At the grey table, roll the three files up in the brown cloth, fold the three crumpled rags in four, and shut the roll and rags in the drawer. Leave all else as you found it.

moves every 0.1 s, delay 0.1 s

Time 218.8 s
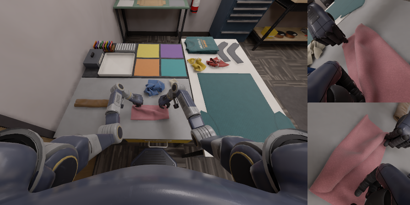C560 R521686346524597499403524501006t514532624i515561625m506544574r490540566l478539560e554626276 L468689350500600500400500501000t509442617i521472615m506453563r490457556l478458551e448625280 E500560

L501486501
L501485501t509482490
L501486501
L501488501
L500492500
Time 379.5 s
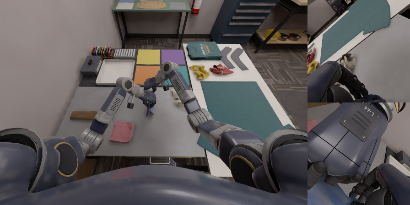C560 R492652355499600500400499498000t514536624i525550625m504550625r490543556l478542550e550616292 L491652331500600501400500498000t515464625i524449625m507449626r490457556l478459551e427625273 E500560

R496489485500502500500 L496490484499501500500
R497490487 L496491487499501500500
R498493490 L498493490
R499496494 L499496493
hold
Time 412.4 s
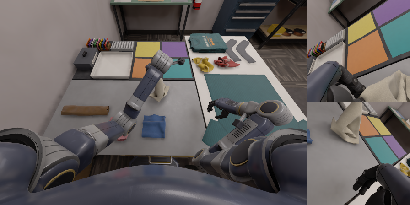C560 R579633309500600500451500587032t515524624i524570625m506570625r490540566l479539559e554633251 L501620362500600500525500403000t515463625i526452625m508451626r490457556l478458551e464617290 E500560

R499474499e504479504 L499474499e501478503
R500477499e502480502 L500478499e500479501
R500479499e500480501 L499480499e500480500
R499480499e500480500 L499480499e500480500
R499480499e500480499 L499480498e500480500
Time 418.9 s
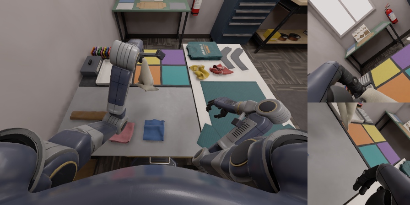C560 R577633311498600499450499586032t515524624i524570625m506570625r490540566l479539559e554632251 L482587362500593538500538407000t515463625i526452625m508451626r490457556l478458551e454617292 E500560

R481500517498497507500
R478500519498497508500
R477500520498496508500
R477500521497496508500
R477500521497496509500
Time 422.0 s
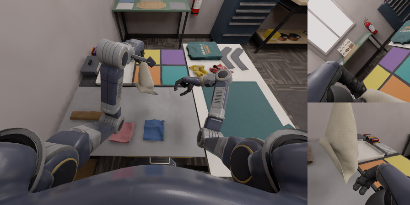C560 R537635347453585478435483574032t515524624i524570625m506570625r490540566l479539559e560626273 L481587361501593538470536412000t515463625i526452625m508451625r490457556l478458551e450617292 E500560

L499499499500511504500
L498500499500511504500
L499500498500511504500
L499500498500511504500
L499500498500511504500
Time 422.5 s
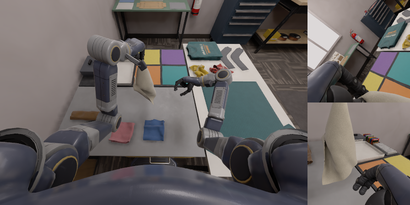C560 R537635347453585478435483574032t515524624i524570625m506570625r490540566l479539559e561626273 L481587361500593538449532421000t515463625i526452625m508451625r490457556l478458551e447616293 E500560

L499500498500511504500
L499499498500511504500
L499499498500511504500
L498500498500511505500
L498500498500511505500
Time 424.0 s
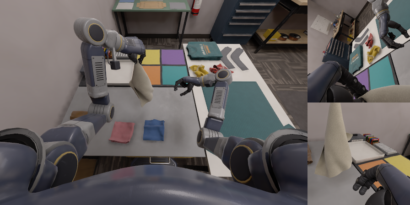C560 R537635347453585478435483574032t515524624i524570625m506570625r490540566l479539559e561626273 L480588360501593538406513470000t515463625i526452625m508451625r490457556l478458551e440609301 E500560

L499500499500511504500
L499499498500511505500
L499499498500511505500e491491506
L500500498500510504500e485490506
L499500498500510504500e484490505
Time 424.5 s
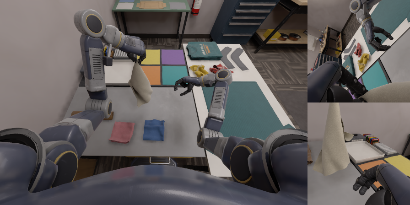C560 R537635347453585478435483574032t515524624i524570625m506570625r490540566l479539559e560626273 L480588360500593538401504491000t515463625i526452625m508451625r490457556l478458551e437605304 E500560

L499499498500510504500
L499499498500509503500e491491504
L500500498500506502500
L499500499500503501500e492495502
hold
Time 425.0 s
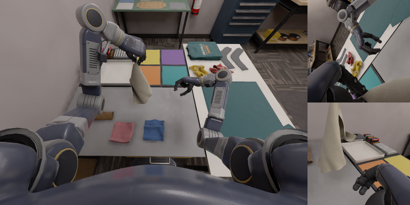C560 R537635347453585478435483574032t515524624i524570625m506570625r490540566l479539559e561626273 L479589359500593538400497507000t515463625i526452625m508451625r490457556l478458551e431600307 E500560

hold
hold
hold
hold
L501499498
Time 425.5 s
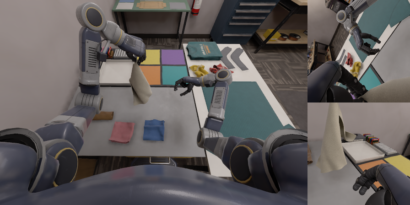C560 R537635347453585478435483574032t515524624i524570625m506570625r490540566l479539559e561626273 L479588359500593537400497508000t515463625i526452625m508451625r490457556l478458551e430599307 E500560

hold
hold
hold
hold
hold
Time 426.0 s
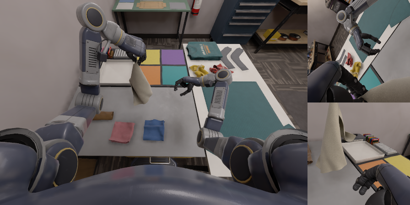C560 R537635347453585478435483574032t515524624i524570625m506570625r490540566l479539559e561626273 L480588359501593538400497508000t515463625i526452625m508451625r490457556l478458551e430599307 E500560

hold
hold
hold
hold
hold
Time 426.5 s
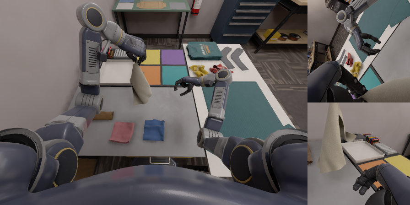C560 R537635347453585478435483574032t515524624i524570625m506570625r490540566l479539559e561626273 L480588359501593537400497508000t515463625i526452625m508451625r490457556l478458551e430599307 E500560

hold
hold
hold
hold
hold
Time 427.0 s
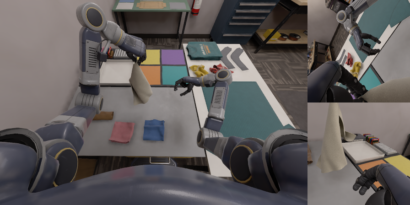C560 R537635347453585478435483574032t515524624i524570625m506570625r490540566l479539559e561626273 L480588359501593537400497508000t515463625i526452625m508451625r490457556l478458551e430599307 E500560

hold
hold
hold
hold
hold
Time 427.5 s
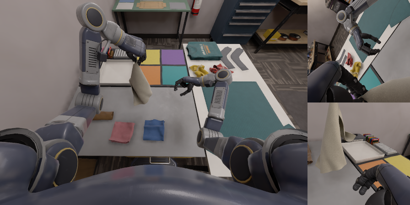C560 R537635347453585478435483574032t515524624i524570625m506570625r490540566l479539559e561626273 L480588359501593537400497508000t515463625i526452625m508451625r490457556l478458551e430599307 E500560

L500500499500502501500
L500500498500503502500e494495502
L500500498501505502500e491493502
L499500498501507503500e491492503
L499501498500509504500e490489504
L500501498500510504500e489487504
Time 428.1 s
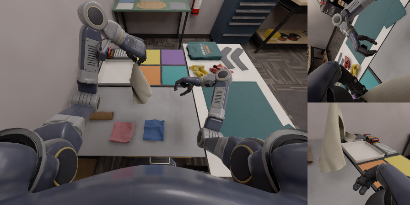C560 R537635347453585478435483574032t515524624i524570625m506570625r490540566l479539559e561626273 L480589359500592538401493516000t515463625i526452625m508451625r490457556l478458551e427597308 E500560

R500499499 L500501498500511504500e488486504
L500501498500511504500e489486504
L500501498500511504500e490485504
L500501498501511505500e490484504
L499501497501511505500e490483504
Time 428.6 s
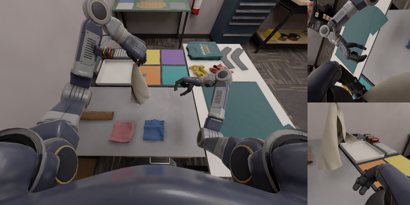C560 R537635347453585478435483574032t515524624i524570625m506570625r490540566l479539559e561626273 L480590358500592538408486535000t515463625i526452625m508451625r490457556l478458551e421589310 E500560

L499501498500510504500e491483504
L500501498500510504500e493483504
L500501498500511504500e494482504
L500501498500511505500e496482504
L500501498500511505500e497482504
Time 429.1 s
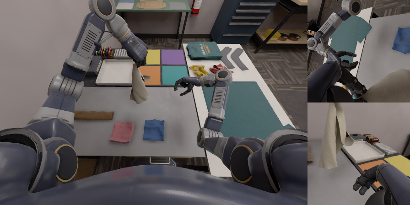C560 R537634347453585478435483574032t515524624i524570625m506570625r490540566l479539559e561626273 L480591358500592539418478553000t515463625i526452625m508451625r490457556l478458551e416580312 E500560

L500501497501511504500e496482503
L499501497501510504500e497483503
L499501498500510505500
L500501498500511505500e503486504
L501501498500511504500e500481503
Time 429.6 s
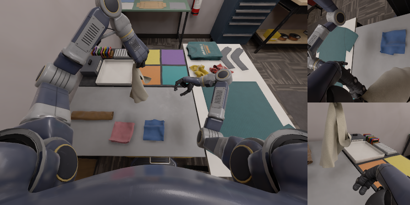C560 R537634347453585478435483574032t515524624i524570625m506570625r490540566l479539559e561626273 L479592358500592540433470568000t515463625i526452625m508451625r490457556l478458551e415571314 E500560

L500501498500510504500
L499501497501510505500e503486503
L500501497501511505500e502485502
L500500498500511504500
L500500498500511504500e506489503
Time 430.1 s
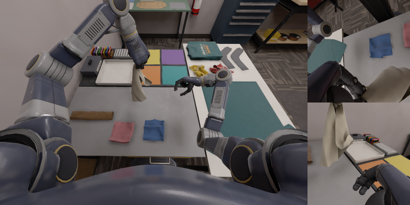C560 R537634347453585478435483574032t515524624i524570625m506570625r490540566l479539559e561626273 L479592357500591541452464580000t515463625i526452625m508451625r490457556l478458551e415562315 E500560

L500501498500509504500e504487502
L500501498500507504500e504489502
L500501498500506503500e504491501
L499500498501504502500
Le500495500
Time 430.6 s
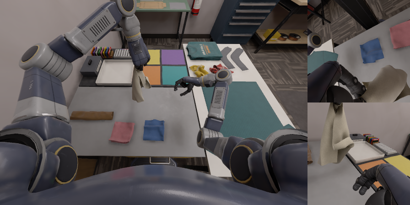C560 R537634347453585478435483574032t515524624i524570625m506570625r490540566l479539559e561626273 L480593357500591541468462587000t515463625i526452625m508451625r490457556l478458551e417556316 E500560

L500499499500500500500
L500499499
hold
hold
hold
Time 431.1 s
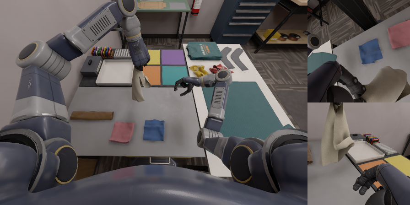C560 R537635347453585478435483574032t515524624i524570625m506570625r490540566l479539559e561626273 L480594357500591541470461587000t515463625i526452625m508451625r490457556l478458551e417555316 E500560

hold
hold
hold
hold
hold
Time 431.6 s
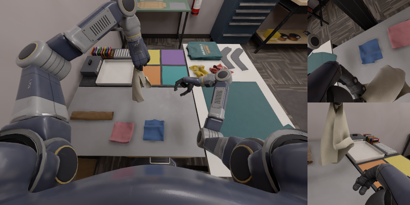C560 R537635347453585478435483574032t515524624i524570625m506570625r490540566l479539559e561626273 L480594357500591541470461587000t515463625i526452625m508451625r490457556l478458551e417555316 E500560

hold
hold
hold
hold
R499500499499500501500t500498500i500502500m500502500 L500499498500501500500
R497500499498500502500 L499499497500503501500
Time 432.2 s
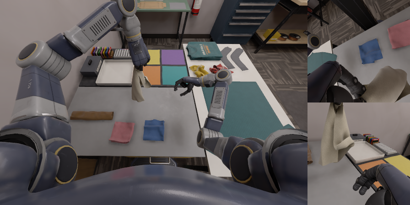C560 R537635347453585478435483574032t515524624i524570625m506570625r490540566l479539559e561626273 L480594357500591541470461587000t515463625i526452625m508451625r490457556l478458551e417555316 E500560

R495501500497500504500 L499498495500505502500
R493502500495501506500 L499498494500506503500e502489500
R492503500493501507500 L499497493500507503500e502485500
R491502500492501507500 L499497492499509503500e502483499
R490503500492501508500 L499497491499509504500e503482499
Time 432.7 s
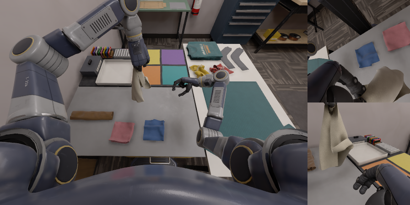C560 R534635347445579472437483576035t515522624i524572625m506572625r490540566l479539559e560626274 L479592355500591541479460589000t515463625i526452625m508451625r490457556l478458551e417551316 E500560

R490504500493501508500 L499497491499509504500e503482498
R490503500493501508500 L499497492499509504500e504483498
R490503500492502508500 L499497492500509504500e504489499
R490504501492502508500 L499497492500509503500e505494501
R490504500492501508500 L498497492499509503500e505491500
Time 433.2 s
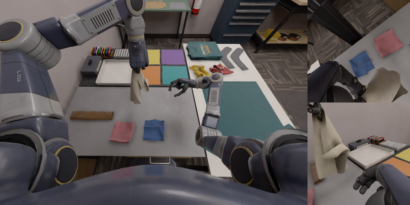C560 R528637347433564462441486579035t515522624i524572625m506572625r490540566l479539559e559626275 L479591351500592540499460592000t515463625i526452625m508451625r490457556l478458551e419542315 E500560

R490503500492501508500 L498497492499509504500e505486498
R490504500492501508500 L499497492500509504500e505489499
R490504499493501508500 L499497491499509504500e505494500
R490504499493501508500 L499497491499509504500
R490504500492501508500 L499497492500508504500
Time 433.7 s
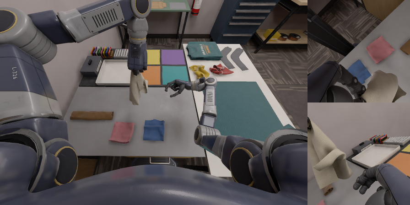C560 R522639348424547455444489582035t515522624i524572625m506572625r490540566l479539559e557626276 L478590347501592538518462591000t515463625i526452625m508451625r490457556l478458551e421536314 E500560

R490503500492501508500 L499497492500508504500
R489504500492501508500 L499497492499509504500
R489504500492502508500 L498497492499509504500
R490504499492502508500 L499497492500509504500
R489504499492501508500 L499497492500509504500
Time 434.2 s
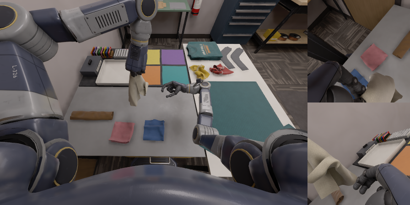C560 R516640348417526451448493585035t515522624i524572625m506572625r490540566l479539559e556625277 L478589343500593537535465587000t515463625i526452625m508451625r490457556l478458551e423535315 E500560

R489504499493501507500 L499497492499509503500
R490504499493501507500 L498497492499509503500e503495499
R491504499493501507500 L499497492500508504500
R492502499494501506500 L499498493500507503500
R494501499496501504500 L500498495499505502500
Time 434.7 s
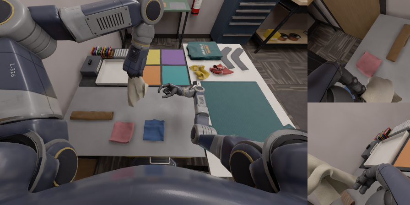C560 R511642348414507450450498586035t515522624i524572625m506572625r490540566l479539559e554625277 L477587339500593536552469580000t515463625i526452625m508451625r490457556l478458551e424532314 E500560

R496501499497501503500
L500499498500501501500
L499500498
hold
hold
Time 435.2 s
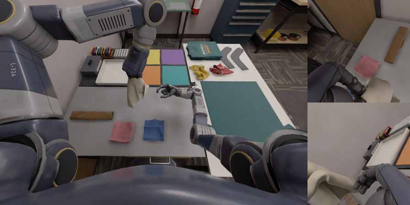C560 R509642348413500451451500587035t515522624i524572625m506572625r490540566l479539559e553625277 L477587338500593536557471577000t515463625i526452625m508451625r490457556l478458551e425532314 E500560

hold
hold
hold
hold
hold
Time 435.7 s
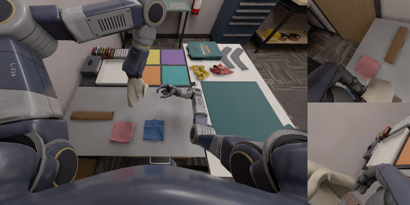C560 R509642348413500451451500587035t515522624i524572625m506572625r490540566l479539559e553625277 L477587338500593536557471577000t515463625i526452625m508451625r490457556l478458551e425532314 E500560

hold
hold
hold
R497500500500499500500
R494500500t501506500i499497500m500498500
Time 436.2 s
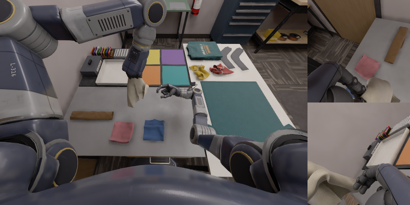C560 R509642348413500451451500587035t515522624i524572625m506572625r490540566l479539559e553625277 L477587338500593536557471577000t515463625i526452625m508451625r490457556l478458551e425532314 E500560

R489499501500498500500t500502500i500498500
R484499501500497500500t501506499i500497499m500497499l500500499
R480500502501496500500t500499500i501500500m500499500l501500500
R478501502501496500500i500501501l500500501
R478500502500497500500i500501501m500501501l500500501
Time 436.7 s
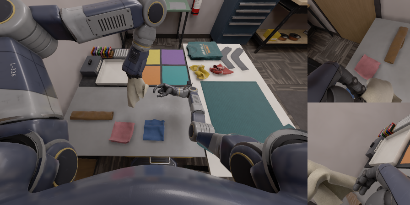C560 R502643349416500446446500584028t516527624i524569625m506569624r490540566l479539559e551623281 L477587338500593536557471577000t515463625i526452625m508451625r490457556l478458551e425532314 E500560

R479500501500497499500
R481500498500497499500
R484499496500498500500
R486499494
R487499492
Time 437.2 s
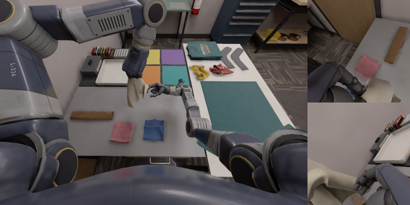C560 R491643350419500441441500581031t515524624i524570626m506570625r490540566l479539560e548621285 L477587338500593536557471577000t515463625i526452625m508451625r490457556l478458551e425532314 E500560

R488499491500499500500
R488500492
R488500491
R488499491
R489499492
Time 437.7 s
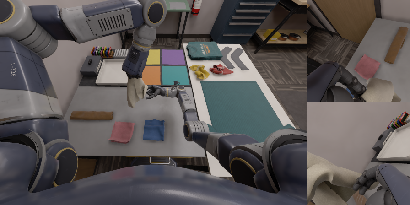C560 R484643346420500441441500580031t515524624i524570626m506570625r490540566l479539560e545623281 L477587338500593536557471577000t515463625i526452625m508451625r490457556l478458551e425532314 E500560

R491499493
R494499495
R496499497
R499500498
R500500498500499500500
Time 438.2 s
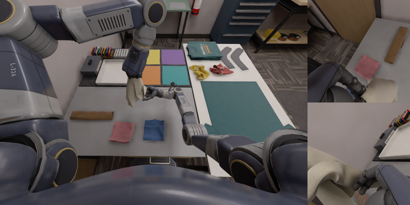C560 R479643343420500441441500580031t515524624i524570626m506570625r490540566l479539560e544625279 L477587338500593536557471577000t515463625i526452625m508451625r490457556l478458551e425532314 E500560

hold
hold
hold
hold
hold
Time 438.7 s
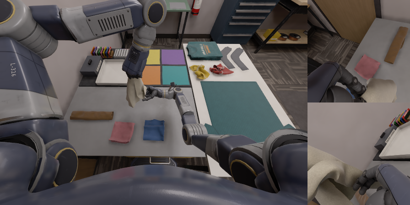C560 R479643343420500440440500580031t515524624i524570626m506570625r490540566l479539560e544624279 L477587338500593536557471577000t515463625i526452625m508451625r490457556l478458551e425532314 E500560

hold
hold
hold
hold
hold
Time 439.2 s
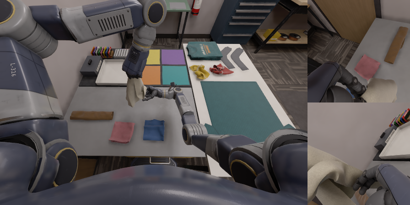C560 R479643343420500440440500580031t515524624i524570626m506570625r490540566l479539560e544624279 L477587338500593536557471577000t515463625i526452625m508451625r490457556l478458551e425532314 E500560

hold
hold
hold
hold
hold
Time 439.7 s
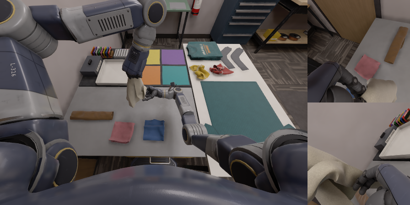C560 R479643343420500440440500580031t515524624i524570626m506570625r490540566l479539560e544624279 L477587338500593536557471577000t515463625i526452625m508451625r490457556l478458551e425532314 E500560

hold
hold
hold
R499499498
R497499496
R495499494
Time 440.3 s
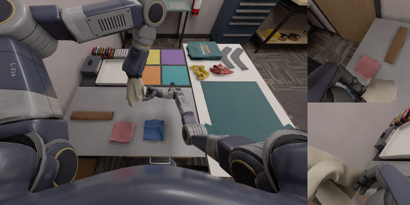C560 R479643343420500440440500580031t515524624i524570626m506570625r490540566l479539560e544624279 L477587338500593536557471577000t515463625i526452625m508451625r490457556l478458551e425532314 E500560

R494499493
R493499493
R493499493
R493499493
R494499493
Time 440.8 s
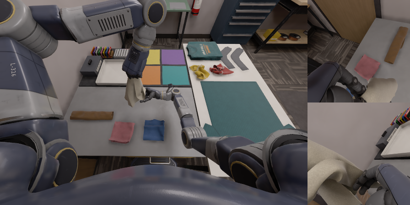C560 R475643340420500440440500580031t515524624i524570626m506570625r490540566l479539560e543626276 L477587338500593536557471577000t515463625i526452625m508451625r490457556l478458551e425532314 E500560

R495499494
R496499496
hold
R500499498500501500500
hold
